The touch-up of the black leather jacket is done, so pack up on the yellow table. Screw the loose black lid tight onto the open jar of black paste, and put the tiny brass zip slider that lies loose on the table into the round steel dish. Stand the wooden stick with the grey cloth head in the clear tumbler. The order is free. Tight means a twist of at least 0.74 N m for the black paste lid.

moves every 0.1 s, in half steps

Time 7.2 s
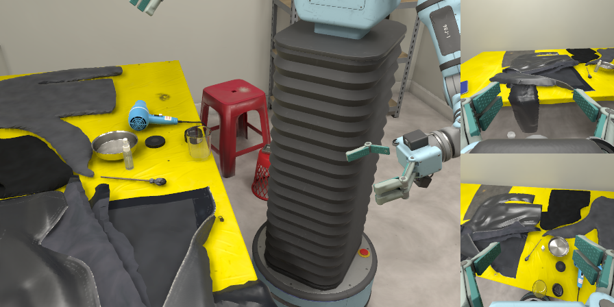C533 R442573530440573467460508591120e478509605 L563626417406529483483501599120e641610482

hold
R500502500
R494508498498500499500
R488520498497500497500
R480534497495500496500
R473550498493500495500
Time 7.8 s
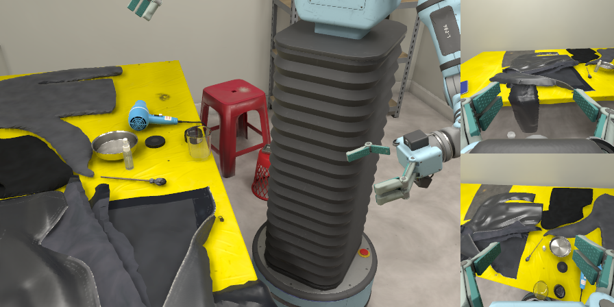C533 R439577529442574465460511591120e475515606 L563626417406529483483501599120e641610482

R468568500491502495500
R466584506490504492500
R466602515490508492500
R473620526493514491500
R481634540497518490500e505642526
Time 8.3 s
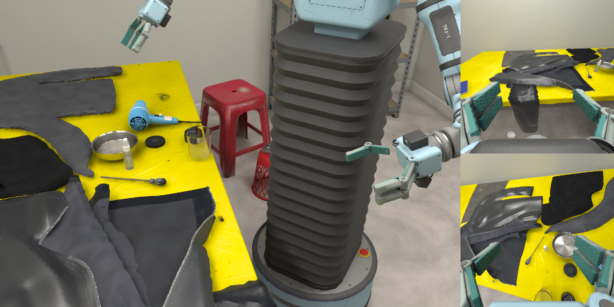C533 R430603532446575462466522591120e466546612 L563626417406529483483501599120e641610482

R494644549500520489500
R509650559502522490500
R526648568506524490500
R542642570511522489500
R553630569513520488500
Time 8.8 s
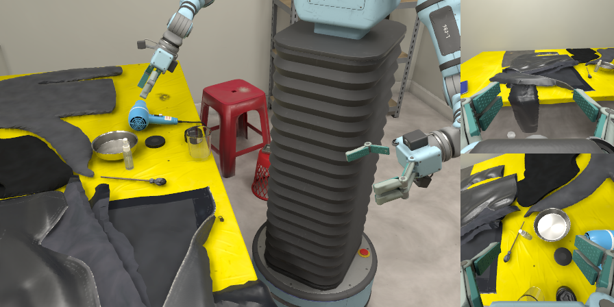C533 R432639545447581473484522596120e478584619 L563626417406529483483501599120e641611482

R558618567513520488500
R558596556512518490500
R551572545510512491500
R539548532507508492500
R521526517506506496500
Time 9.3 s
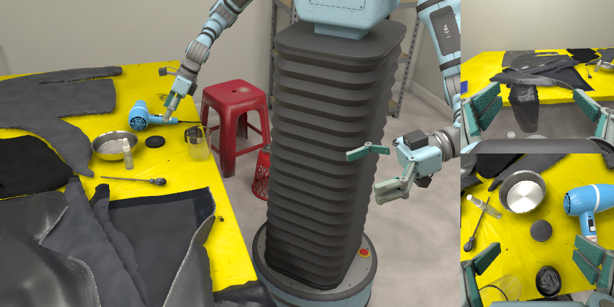C533 R446665561452587488499513599120e495600622 L563626417406529483483501599120e641611482

R507508505
hold
hold
R492506499501502492495
R485514499502504484487
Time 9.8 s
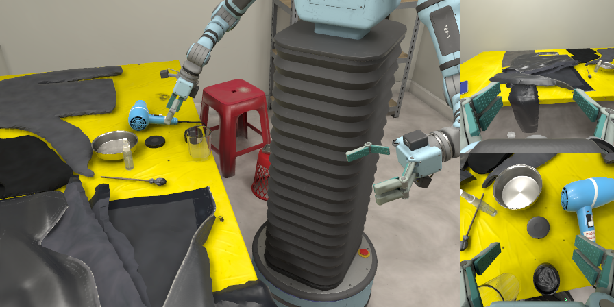C533 R447668562455589491502511599118e495602621 L563626417406529483483501599120e641611482

R477520498502508477500
R474524496504510474491
R472524496503510471500
R469526497503510469490
R467524498504512472500
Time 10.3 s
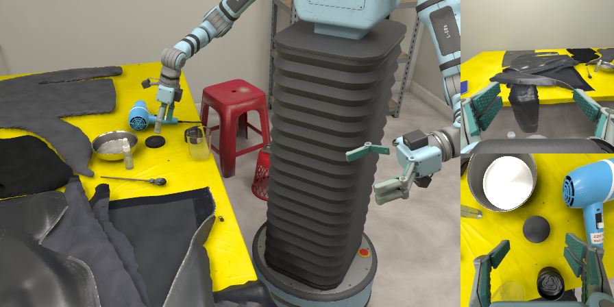C533 R440675561478598497513506599091e489604609 L563626417406529483483501599120e641611482

R467526498504512472493
R475532497503508475500
R482536495503508480500
R493534497502504490500
R499528497501500498500
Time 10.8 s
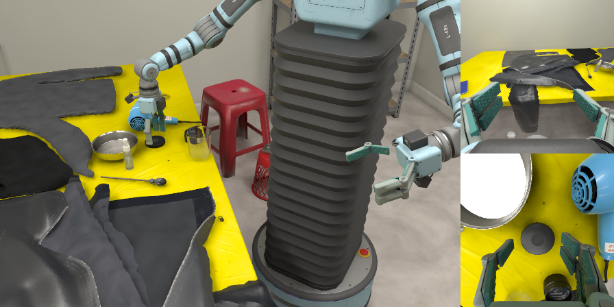C533 R434684560501600499521501598084e483606589 L563626417406529483483501599120e641611482

R500518500
hold
hold
hold
hold
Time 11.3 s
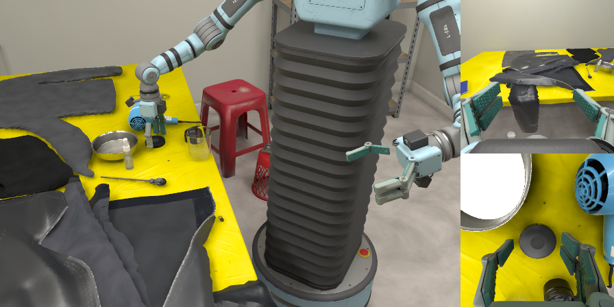C533 R434686560500600500521500598084e483607587 L563626417406529483483501599120e641611482

R500502500
R500506500
R500508500
R500508500
R500508500
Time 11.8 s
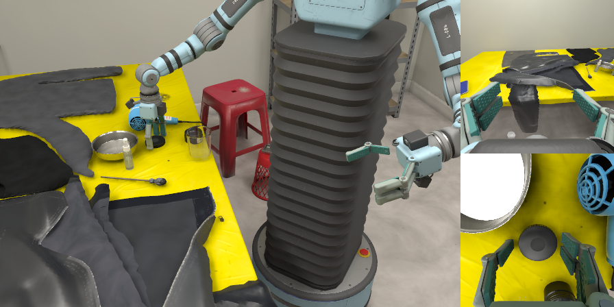C533 R434688560500600500521500598084e483607586 L563626417406529483483501599120e641611482

R500508500
R500508500
R500506500
R500500500
hold
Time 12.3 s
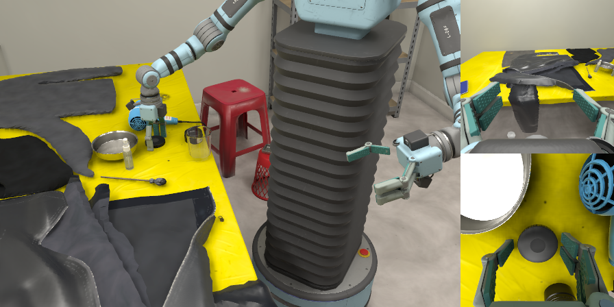C533 R434689560500600500521500598084e483607585 L563626417406529483483501599120e641611482

hold
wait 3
R500500500500500500461
hold
hold
hold
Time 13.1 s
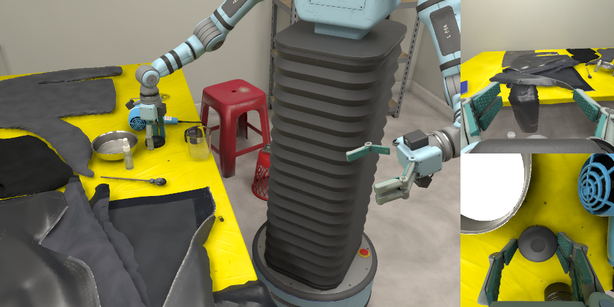C533 R434688560500600500521500598066e483607585 L563626417406529483483501599120e641611482

hold
hold
hold
hold
R499482502
R503456503500502500500
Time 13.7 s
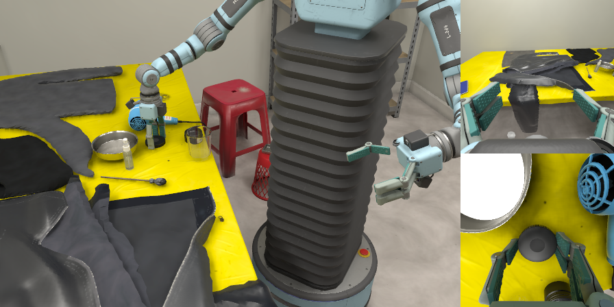C533 R434687560499600500521500598066e483607587 L563626417406529483483501599120e641611482

R525446507500502500500
R555454513500504500500
R582470514
R604486514501502496500
R611496512500500494500
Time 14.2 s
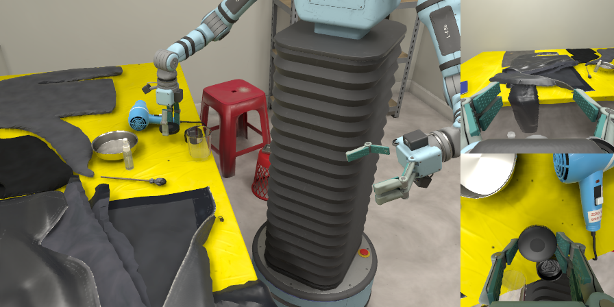C533 R450676562496600501524500597066e489605608 L563626417406529483483501599120e641611482

R603502511499498491500
R585506507499498491500
R563508503498496493500
R533506502
hold
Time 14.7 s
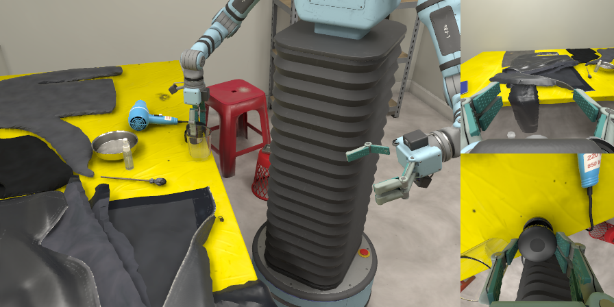C533 R470677564500600500522500598066e497606616 L563626417406529483483501599120e641611482

hold
hold
R497500501
R495500502
R491502501
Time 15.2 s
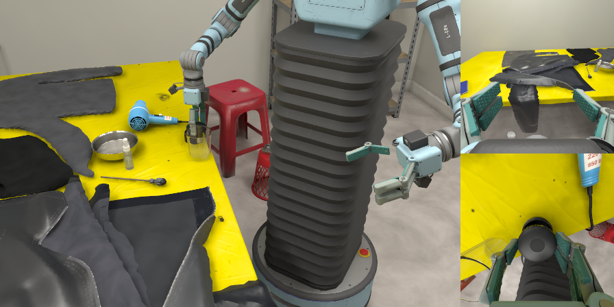C533 R470678564500600500522500598066e496605616 L563626417406529483483501599120e641611482

R491504501
R490502503
R490502503
R493504502
R497506501
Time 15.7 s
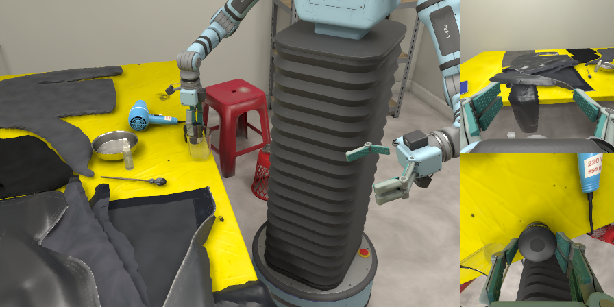C533 R467679565501600500522500598066e495605615 L563626417406529483483501599120e641611482

R500508500
R500508500
R500508500
R500508500
R500508500
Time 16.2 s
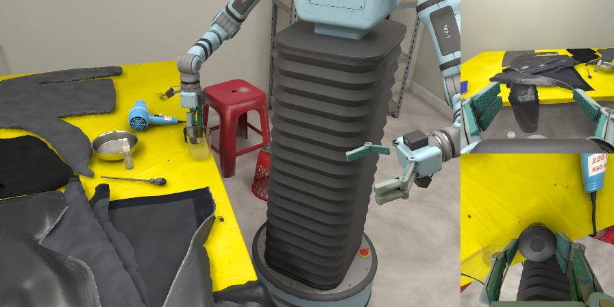C533 R467681565500600500522500598066e496607614 L563626417406529483483501599120e641611482

R500510500
R502510501
R500500500
hold
hold
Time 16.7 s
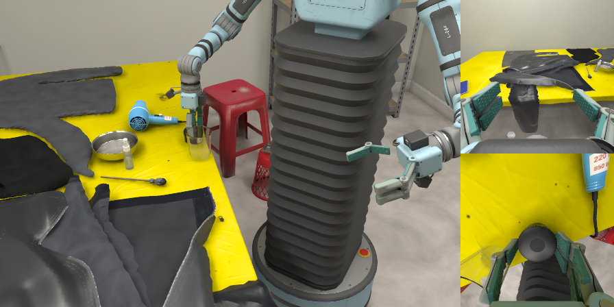C533 R467682565500600500522500598066e497607614 L563626417406529483483501599120e641611482

hold
hold
hold
R502500501500510500500
R502504501500550500500
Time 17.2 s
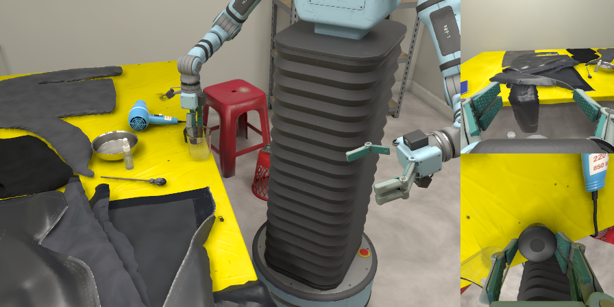C533 R467682565500600500524500597066e497607614 L563626417406529483483501599120e641611482

R499510502500590500500
R500514500500604500500
R499514502501608498500
R499512502499610497500
R499512502498610499500
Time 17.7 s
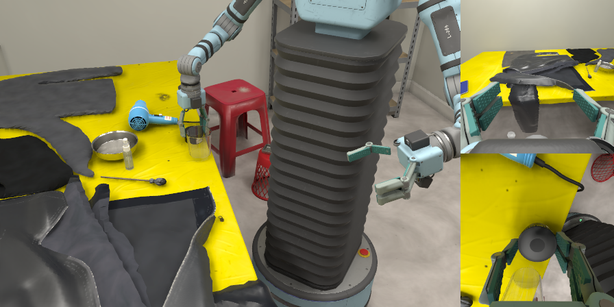C533 R467682564500600500592500539066e497608614 L563626417406529483483501599120e641611482

R501510503500610500500
R501512503499610497500
R502512501498610499500
R502512501500610500500
R502512501499610497500
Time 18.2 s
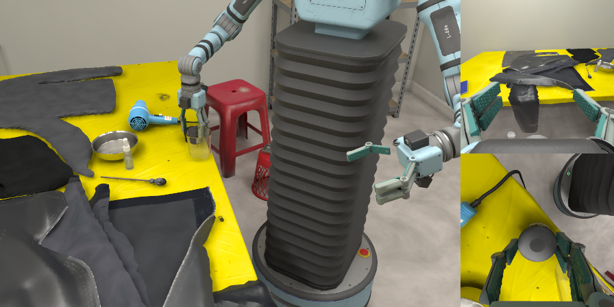C533 R467682565499600500580500440066e497608614 L563626417406529483483501599120e641611482

R500510500498608499500
R500510500500610500500
R500512500499608497500
R500512500498606499500
R501512498500608500500
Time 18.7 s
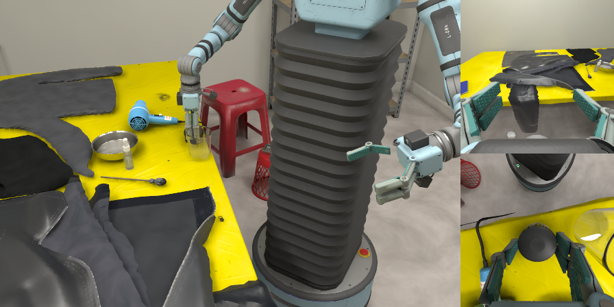C533 R467682565499600500491500400066e497608614 L563626417406529483483501599120e641611482

R501512498498608499500
R501512498498610499500
R501512498498608499500
R501510498498610499500
R499510497498606499500
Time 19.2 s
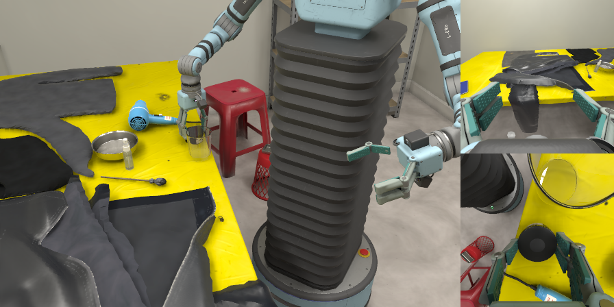C533 R467682565500600500415500448066e497608614 L563626417406529483483501599120e641611482

R499510497500596500500
R499510497499560502500
R498510499
hold
hold
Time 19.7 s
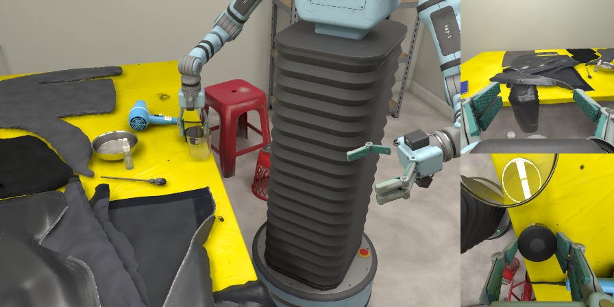C533 R467682565500600500400500500066e498608614 L563626417406529483483501599120e641611482

R498486499 L490518522503508499500
R503464497499500497500 L480538548506514500494
R531456491495498485500 L474550569510520502500
R560466482488496474500 L474552580512524502493
R578482476484496468500 L476552589511528504500
